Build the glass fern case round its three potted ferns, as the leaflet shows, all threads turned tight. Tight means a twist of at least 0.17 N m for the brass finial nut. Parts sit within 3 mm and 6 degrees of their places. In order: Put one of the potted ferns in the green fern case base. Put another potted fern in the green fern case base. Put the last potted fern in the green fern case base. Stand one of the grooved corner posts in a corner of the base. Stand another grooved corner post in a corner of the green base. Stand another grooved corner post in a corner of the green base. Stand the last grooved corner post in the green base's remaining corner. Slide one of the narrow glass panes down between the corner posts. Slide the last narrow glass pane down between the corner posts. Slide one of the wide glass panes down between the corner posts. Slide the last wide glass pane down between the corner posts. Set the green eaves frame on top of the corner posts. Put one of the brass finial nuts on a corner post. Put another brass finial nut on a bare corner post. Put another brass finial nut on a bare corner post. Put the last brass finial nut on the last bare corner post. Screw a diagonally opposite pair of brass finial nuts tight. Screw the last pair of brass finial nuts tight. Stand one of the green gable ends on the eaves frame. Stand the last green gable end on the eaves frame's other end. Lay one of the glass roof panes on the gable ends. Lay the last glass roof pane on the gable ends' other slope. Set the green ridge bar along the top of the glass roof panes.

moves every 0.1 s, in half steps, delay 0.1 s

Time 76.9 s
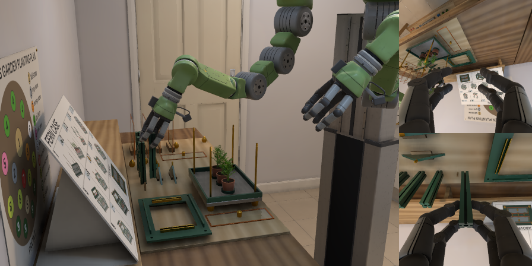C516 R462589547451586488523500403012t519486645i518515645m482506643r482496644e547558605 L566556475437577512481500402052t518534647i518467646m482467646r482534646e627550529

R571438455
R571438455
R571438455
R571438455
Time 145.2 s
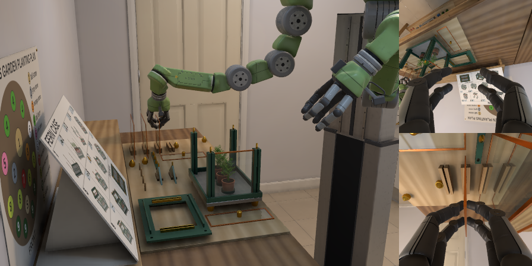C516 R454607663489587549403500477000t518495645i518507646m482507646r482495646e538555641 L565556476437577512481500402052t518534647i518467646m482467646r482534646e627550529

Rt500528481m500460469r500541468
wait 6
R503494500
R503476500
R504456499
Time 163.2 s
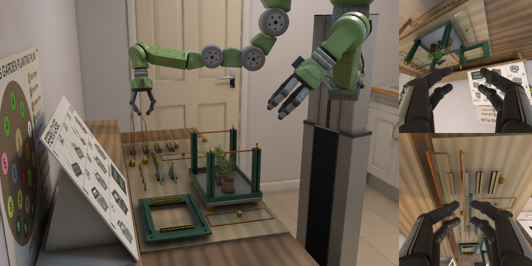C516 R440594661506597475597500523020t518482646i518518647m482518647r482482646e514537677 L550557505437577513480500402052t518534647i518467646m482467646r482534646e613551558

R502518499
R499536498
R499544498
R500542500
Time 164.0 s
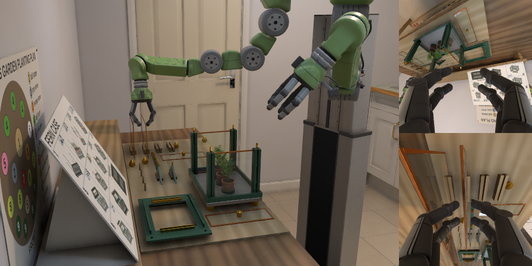C516 R439607661506597475597500523020t518482646i518518647m482518647r482482646e513543676 L550557505437577513480500402052t518534647i518467646m482467646r482534646e613551558

hold
hold
Rt500502500i500497500m500497500r500502500
Rt500505500i500495500m500495500r500504500
Ri500495500m500495500r500504500
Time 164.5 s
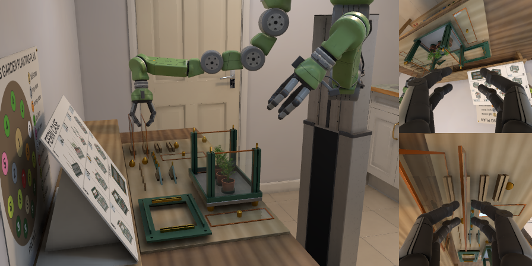C516 R439607661505597475597501523018t518483646i518517647m482517647r482483646e513543676 L550557505437577513480500402052t518534647i518467646m482467646r482534646e613551558

Rt500505500i500494500m500495500r500504500
Rt500505500i500494500m500495500r500504500
Rt500505500i500494500m500495500r500504500
Rt500505500i500494500m500494500r500504500
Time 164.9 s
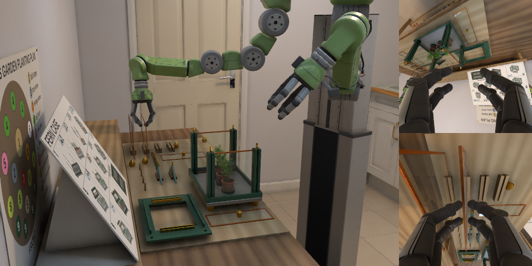C516 R439607661505597475597501523004t518490646i518510647m482511647r482488646e513543676 L550557505437577513480500402052t518534647i518467646m482467646r482534646e613551558

Rt500505500i500495500m500494500r500505500
Rt500499500i500499499r500505500
Rt500499499m500499499r500505500
Rt500513494i500481491m500482491r500515493
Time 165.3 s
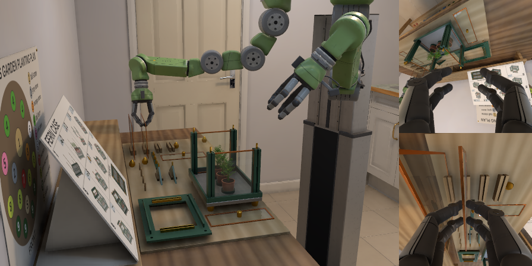C516 R439607661505597475597501523001t518490647i518508647m482507648r482491647e513543676 L550557505437577513480500402052t518534647i518467646m482467646r482534646e613551558

Rt500525487i500466479m500467478r500531480
R503494500t500532480i500457467m500457466r500541468
R503476500
R505452497496500505500t500530480
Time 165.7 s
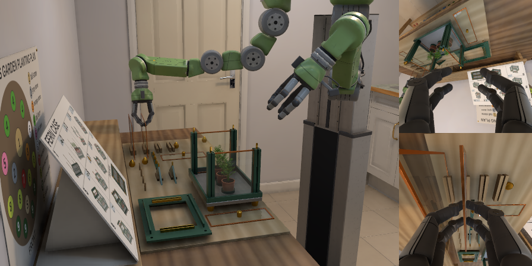C516 R439605661506597475597500523000t518494646i518506646m482505646r482493646e514543676 L550557505437577513480500402052t518534647i518467646m482467646r482534646e613551558

R517434486489500513500
R534428471486500518500m500459467e558512498 Le499502498
R551426454483500522500e573520492 Le498504497
R562428439483500522500
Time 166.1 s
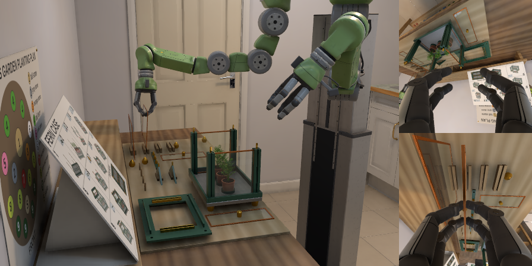C516 R445591655493594466596515522000t518494646i518506646m482505646r482493646e526545676 L550556505437577512480499402052t518534647i518467646m482467646r482534646e613551558

R567430433486498518500
R565430432488498514500
R563430433490500510500
R563430433492500506500
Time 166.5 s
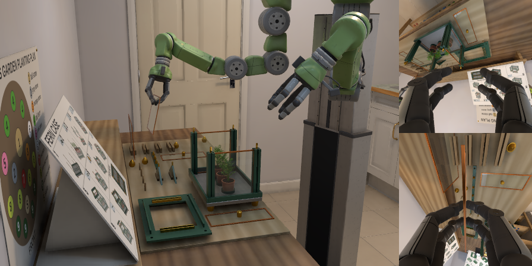C516 R458576640482589458594528520000t518494646i518506646m482505646r482493646e541550673 L550557505437577513480500402052t518534647i518467646m482467646r482534646e613551557

R563430433495498503500
R563430433497498502500e519500482
R565434432496500501500e512504479
R568440427e510502476 Le502494503
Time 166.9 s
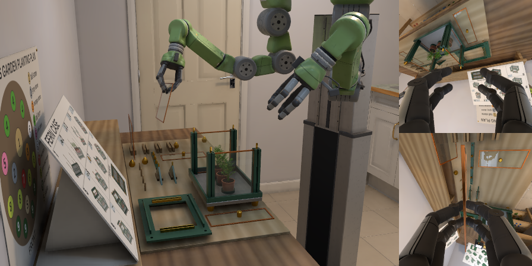C516 R472562625479587456593532519000t518494646i518506646m482505646r482493646e547550668 L550557505437577513480500402052t518534647i518467646m482467646r482534646e612552557

R570452423e513500474
R574468421e519502472
R577482418
R579488417499498498500i500457466m500459468r500539470
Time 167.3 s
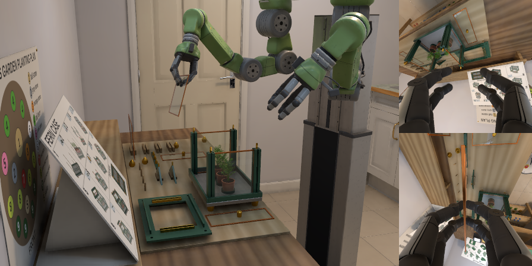C516 R487554608479587456593532519000t518494646i518506646m482505646r482493646e551551662 L550557505437577513480500402052t518534647i518467646m482467646r482534646e613551558

R579496417500498497500
R577498418502498496500
R577498418503500493500
R577496418503500493500
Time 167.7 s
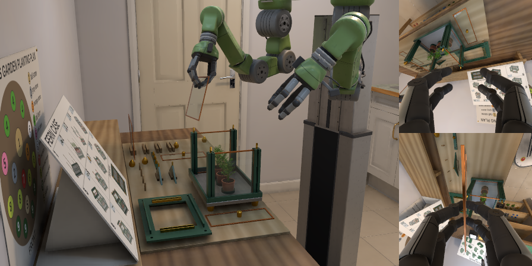C516 R504554589482589458594528520000t518494646i518506646m482505646r482493646e556551655 L550557505437577513480500402052t518534647i518467646m482467646r482534646e613551558

R575496420506500491500
R575496420508498487500
R575496420508498484500
R572496422512500482500
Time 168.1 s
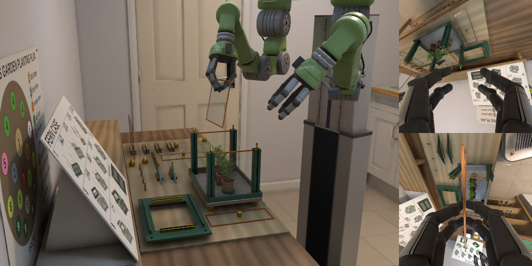C516 R520554571490593464596519522000t518494646i518506646m482505646r482493646e558546644 L550557505437577512480500402052t518534647i518467646m482467646r482534646e613551558

R564494428512500479500
R556496438512500479500e497452448 Le499502498
R544506454510500483500e501464463
R529518472506500488500
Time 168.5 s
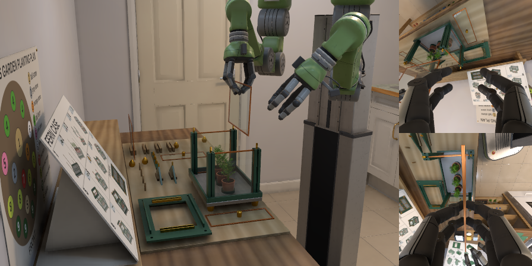C516 R533555556503596474597503523000t518494646i518506646m482505646r482493646e558536633 L550557504437577512480500402052t518534647i518467646m482467646r482534646e613551558

R515524490
R504520499
R501510504
hold
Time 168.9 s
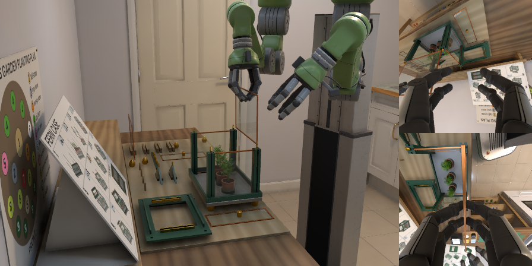C516 R535559555506597475597500523000t518494646i518506646m482505646r482493646e558538631 L550557505437577513480500402052t518534647i518467646m482467646r482534646e613551558

hold
R500498503
hold
hold
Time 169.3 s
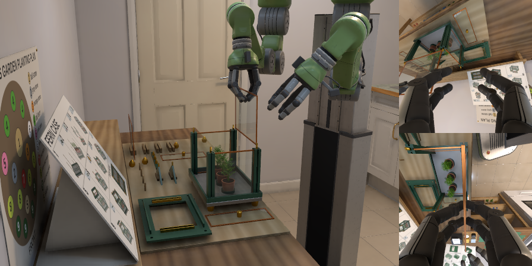C516 R535560554506597475597500523000t518494646i518506646m482505646r482493646e558539631 L550557505437576513480500402052t518534647i518467646m482467646r482534646e613551558

hold
Rt500530479r500539471
hold
R502498506
hold
R501496504
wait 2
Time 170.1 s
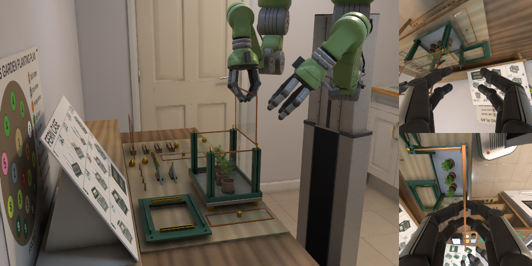C516 R535559555506597475597500523000t518494646i518506646m482505646r482493646e558539632 L550557505437576513480500402052t518534647i518467646m482467646r482534646e613551558

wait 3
R501500504500498500500
R501502504501496502500
R502502506
R502502506501498502500
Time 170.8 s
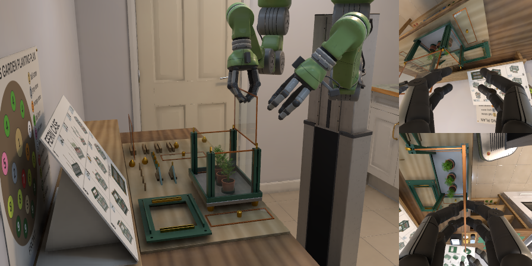C516 R535560555506597475597501524000t518494646i518506646m482505646r482493646e558539632 L550557505437576513480500402052t518534647i518467646m482467646r482534646e613551558

hold
hold
Ri500457465m500459469r500538472
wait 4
R502498503498500501500
hold
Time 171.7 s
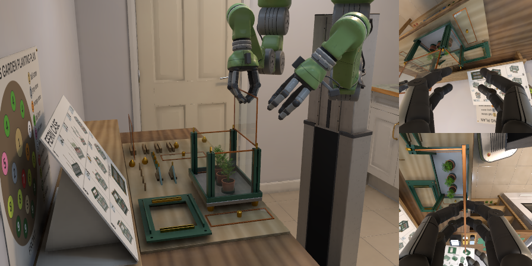C516 R535561555505597476597501525000t518494646i518506646m482505646r482493646e558539632 L550557505437576513480500402052t518534647i518467646m482467646r482534646e613551558

R501502504
R500506503
R500508503
R502506503
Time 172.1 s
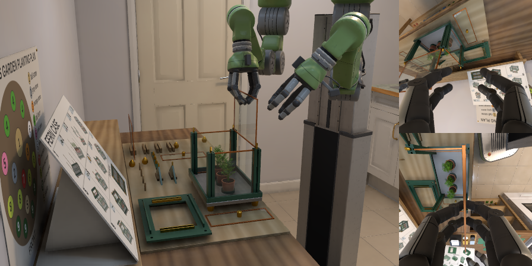C516 R535562555505597475597501525000t518494646i518506646m482505646r482493646e558540632 L550557505437576513480500402052t518534647i518467646m482467646r482534646e613551558

hold
hold
R501496504
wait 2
R501522504
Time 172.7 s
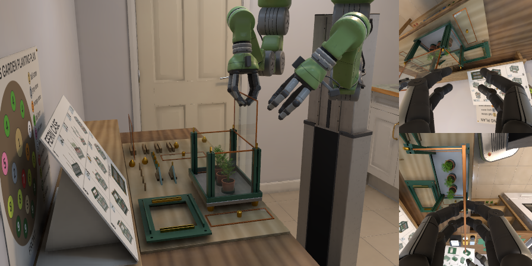C516 R535563555505597475597501525000t518494646i518506646m482505646r482493646e558541632 L550557505437576513480500402052t518534647i518467646m482467646r482534646e613551558

R501546504
R501560504
R501564502
R502568503
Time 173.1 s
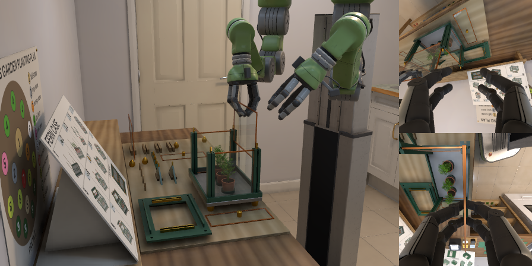C516 R535575555505597476597501525000t518494646i518506646m482505646r482493646e559549634 L550557505437577513480500402052t518534647i518467646m482467646r482534646e613551558

R501566504
R501566504
R501564504
R501558504i500456464m500460469r500538473
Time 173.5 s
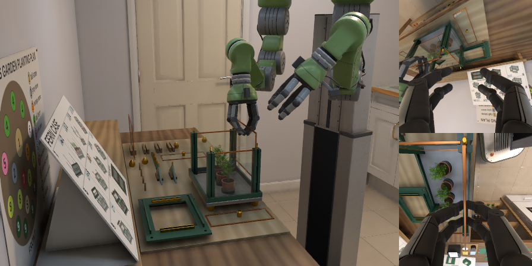C516 R535590555505597476597501525000t518494646i518506646m482505646r482493646e560558636 L550557505437577513480500402052t518534647i518467646m482467646r482534646e613551558

R501546504
R502532503
R502518503
R500508503
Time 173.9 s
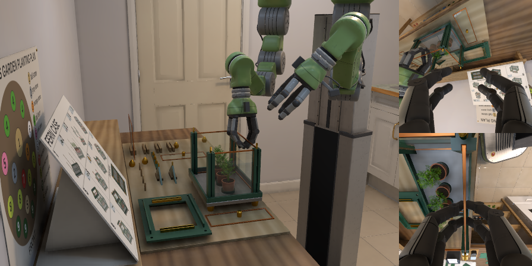C516 R535599555505597475597501525000t518494646i518506646m482505646r482493646e561562638 L550557505437577513480500402052t518534647i518467646m482467646r482534646e613551558

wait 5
Rt500517491i500474485m500477487r500521489
Rt500499500i500499500m500499500r500501500
Ri500501500m500501500r500499500
Rt500499500i500501500m500501500r500499500
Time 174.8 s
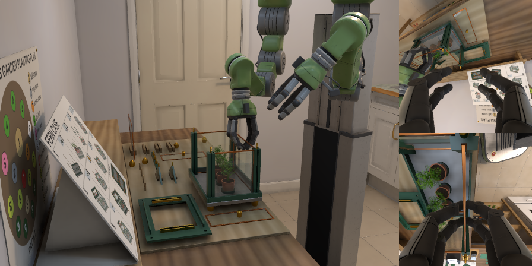C516 R535599555505597475597501525000t518492646i518507647m482506647r482491647e561562638 L550557505437576513480500402052t518534647i518467646m482467646r482534646e613551558

Rt500499499i500501499m500501499r500499499
Rt500498499i500502499m500502499r500498499
Rt500491500i500510500m500510500r500492500
Rt500491501i500510500m500511500r500491500
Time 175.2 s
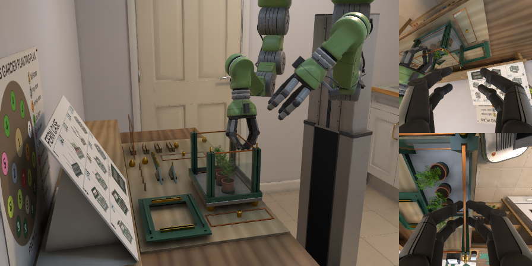C516 R535599555505597475597501525007t518488646i518511646m482510646r482488646e561562638 L550557505437576513480500402052t518534647i518467646m482467646r482534646e613551558

Rt500494500i500507500m500508500r500494500
Rt500498500r500498500
hold
hold
hold
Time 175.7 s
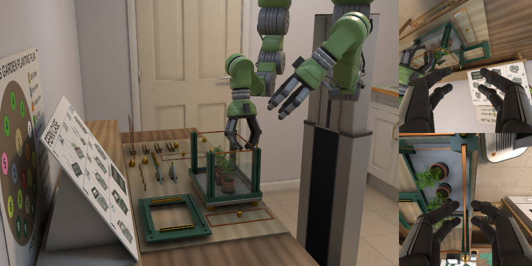C516 R535599555505597475597501525020t518482646i518518646m482518646r482482646e561562638 L550557505437576513480500402052t518534647i518467646m482467646r482534646e613551558

hold
R502486503
R502466503
R501448504
R499438506
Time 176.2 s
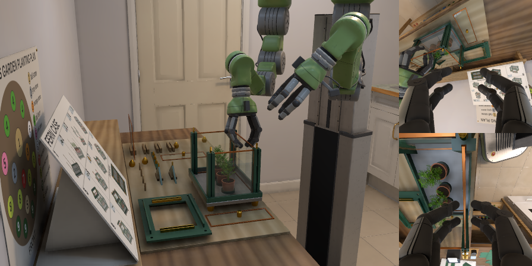C516 R535594555505597475597502525020t518482646i518518646m482518646r482482646e560559637 L550557505437576513480500402052t518534647i518467646m482467646r482534646e613551558

R481448521
R452468546
R433488567503500500500
R424496576506500501500
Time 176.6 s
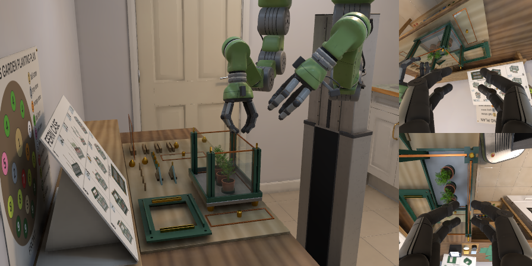C516 R528585561505597475597502525020t518482646i518518646m482518646r482482646e557556640 L551557505437576513480500402052t518534647i518467646m482467646r482534646e613551558

R421500578506500501500
R421500578506500501500
R421500578506500501500
R421500578508500501500
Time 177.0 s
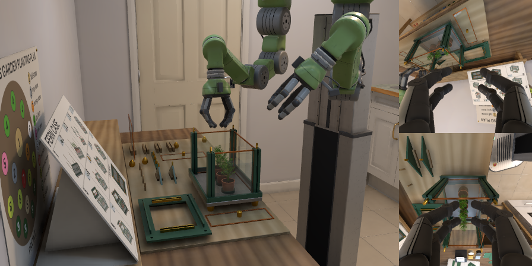C516 R510585578504598478597501525020t518482646i518518646m482518646r482482646e552554647 L550557505437576513480500402052t518534647i518467646m482467646r482534646e613551558

R422500577508500501500
R422498577507502503500
R421498578507502503500
R421498578507500503500
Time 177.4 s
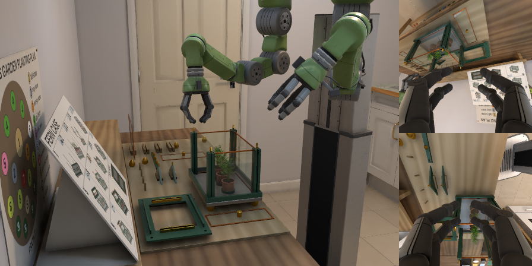C516 R495585592504598483597501524020t518482646i518518646m482518646r482482646e548552650 L550557505437576513480500402052t518534647i518467646m482467646r482534646e613551558

R421500578508500501500
R422500577508500501500
R422502577508502504500
R422504577508502504500
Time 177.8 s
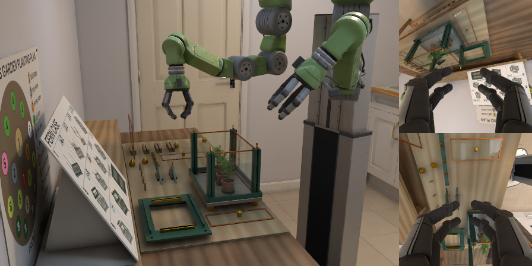C516 R476585611503599488597500524020t518482646i518518646m482518646r482482646e537546655 L550557505437576513480500402052t518534647i518467646m482467646r482534646e613551558

R422506577507500503500
R422506577507500503500
R421508576507500503500
R421510576505500504500
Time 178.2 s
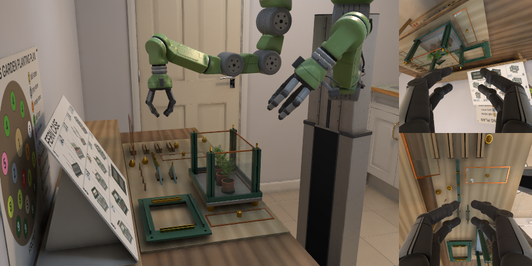C516 R458587628502600493597499524020t518482646i518518646m482518646r482482646e526542658 L550557505437576513480500402052t518534647i518467646m482467646r482534646e613551558

R422512577505502504500
R424510576506502505500
R426508572
R433508565503500505500
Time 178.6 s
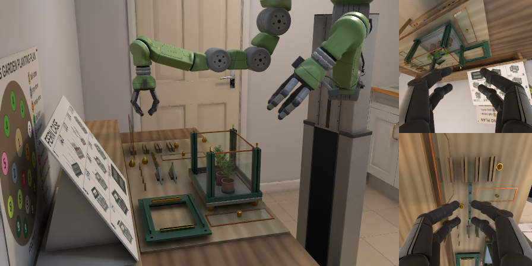C516 R441590644501600497597499523020t518482646i518518646m482518646r482482646e513538663 L550557505437576513480500402052t518534647i518467646m482467646r482534646e613551558

R442508556
R452508546502500503500
R467510533
R483514517
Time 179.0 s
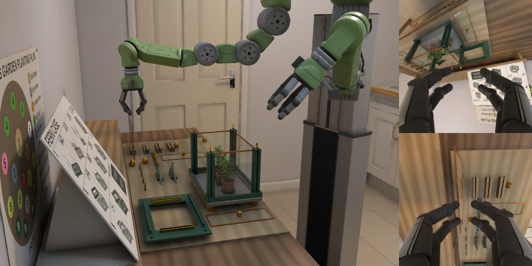C516 R429592656501600499597499524020t518482646i518518646m482518646r482482646e504532667 L550557505437577512480500402052t518534647i518467646m482467646r482534646e613551558

R495514506
hold
R502500499501500502500
hold
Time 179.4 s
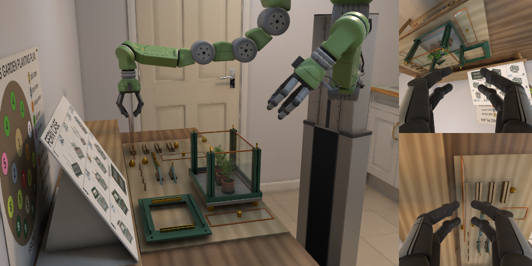C516 R427595657500600499597500523020t518482646i518518646m482518646r482482646e504532667 L550557505437577513480500402052t518534647i518467646m482467646r482534646e613551558

hold
hold
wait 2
R506498498
hold
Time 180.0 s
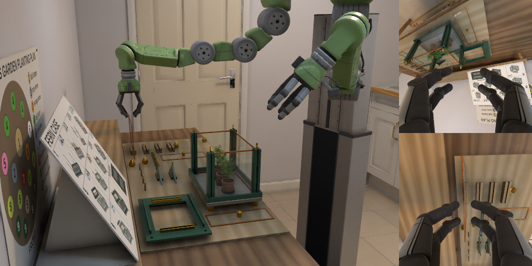C516 R427595657500600500597500523020t518482646i518518646m482518646r482482646e504533667 L550557505437577513480500402052t518534647i518467646m482467646r482534646e613551558

hold
hold
R501516502
R501536502
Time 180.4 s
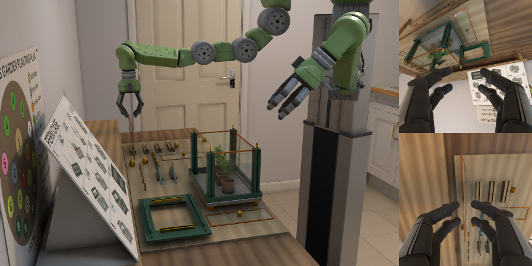C516 R427595657500600500597500523020t518482646i518518646m482518646r482482646e504533667 L550557505437577513480500402052t518534647i518467646m482467646r482534646e613551558

R501544502
R503542500
R503532500
R503522500
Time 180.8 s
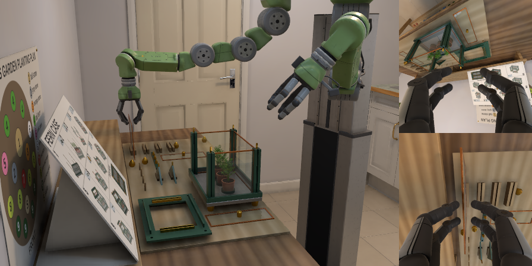C516 R427605657500600500597500523020t518482646i518518646m482518646r482482646e503536667 L550557505437577513480500402052t518534647i518467646m482467646r482534646e613551558

hold
hold
hold
hold
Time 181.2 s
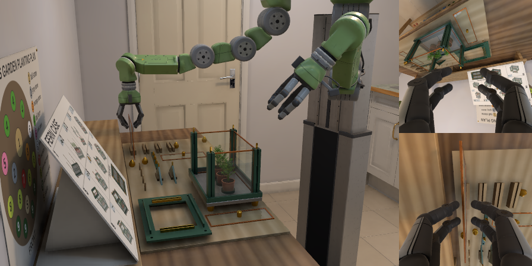C516 R427607657500600500597500523020t518482646i518518646m482518646r482482646e503536667 L550557505437577513480500402052t518534647i518467646m482467646r482534646e613551558

Rt500502500i500498500m500498500r500502500
R503500500t500504500i500495500m500496500r500504500
Rm500496500r500504500
Rt500504500i500495500m500496500r500504500
Rt500504500i500495500m500496500r500504500
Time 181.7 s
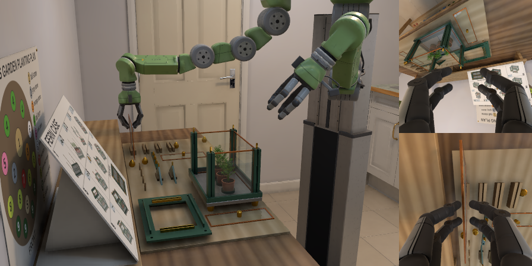C516 R426607657500600500597500523011t518486646i518513646m482514646r482486646e503536667 L550557505437577513480500402052t518534647i518467646m482467646r482534646e613551558

Rt500504500i500495500m500496500r500504500
Rt500504500i500495500m500495500r500504500
Rt500504500i500495500m500495500r500504500
Rt500504500i500495500m500495500r500505500
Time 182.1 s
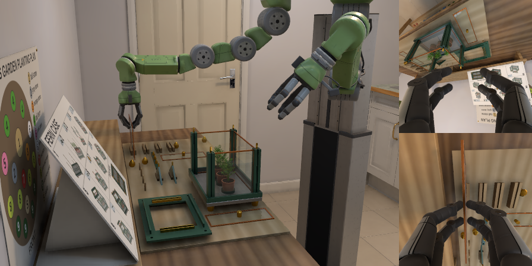C516 R426607657500600500597500523001t518491646i518508647m482509647r482491647e503536667 L550557505437577513480500402052t518534647i518467646m482467646r482534646e613551558

Rt500499500i500500499m500495500r500505500
Rt500506497i500490495m500491496r500509496
Rt500518490i500473484m500475485r500525485
Rt500528483i500461472m500463472r500538472
Rt500529481i500459469m500461469r500540469
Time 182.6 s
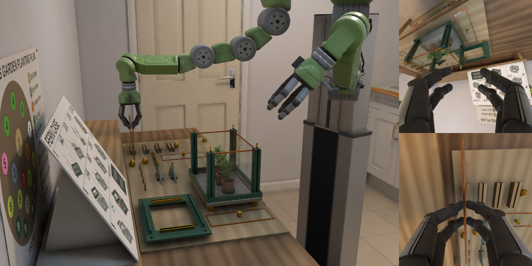C516 R427607657500600500597500523000t518493646i518506646m482506646r482493646e503536667 L550557505437577513480500402052t518534647i518467646m482467646r482534646e613551558

R504492502i500460469
R504474502m500462471
R506452498t500527482
R516442481e509482489
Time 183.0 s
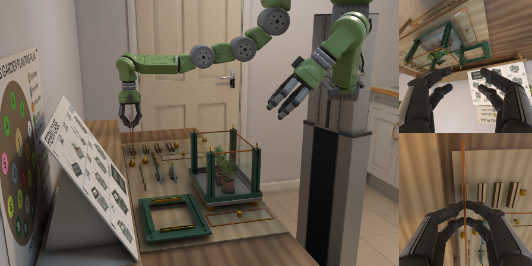C516 R427604657500600500597500523000t518494645i518506646m482506645r482494646e504536667 L550557505437577513480500402052t518534647i518467646m482467646r482534646e613551558

R532444458
R545450436
R557458418
R562462412
